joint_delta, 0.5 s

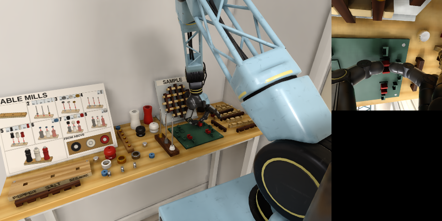R joints -8 44 -27 106 18 32 59, 695 -188 29, 1 -16 -99, 6 -98 16, 9, tips 0 -18 158, 30 111 167, 0 14 160, -30 112 167. Torso joints 524. Base. Camera -74 313 547, 83 -34 -44, -38 -93 -1

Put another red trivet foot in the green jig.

R499502501500501499501491t500506497i500499500m500492495r500500500 B500500500
